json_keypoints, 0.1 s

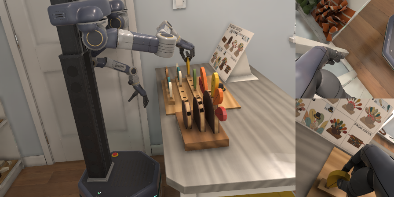R 461 213 895, 3 14 -99, 99 14 5, 1, tips 15 33 124, 16 55 125, 7 44 71, -10 41 63, -21 39 57. L 92 360 562, -42 0 -91, -91 0 42, 96, tips 15 12 123, 21 -106 124, 4 -106 125, -13 -107 122, -28 -104 102. Base. Camera 470 -1275 1310, -17 90 -40, 99 13 -11
{"right": {"points": [457.2, 196.2, 1013.4, 450.3, 212.0, 894.2, 471.0, 214.8, 895.2], "thumb": [14.6, 33.3, 124.0], "index": [16.1, 55.0, 125.4], "middle": [6.7, 43.6, 70.7], "ring": [-10.2, 40.6, 63.1], "little": [-21.0, 39.1, 56.9]}, "left": {"points": [142.7, 360.3, 670.7, 39.5, 360.2, 586.4, 144.7, 360.3, 537.5], "thumb": [15.1, 12.1, 123.1], "index": [21.1, -105.7, 124.2], "middle": [4.0, -106.2, 125.3], "ring": [-12.5, -106.9, 121.5], "little": [-28.1, -104.4, 102.2]}, "base": [0.0, 0.0, 0.000]}

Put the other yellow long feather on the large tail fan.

{"right": {"points": [457.1, 196.9, 1025.7, 450.7, 212.8, 906.5, 470.5, 215.5, 907.5], "thumb": [15.9, 47.2, 119.7], "index": [18.2, 41.8, 120.4], "middle": [6.7, 43.6, 68.3], "ring": [-10.2, 40.6, 60.7], "little": [-20.1, 40.2, 54.3]}, "left": {"points": [142.6, 360.2, 670.7, 39.4, 360.3, 586.3, 144.7, 360.4, 537.5]}, "base": [0.0, 0.1, 0.000]}
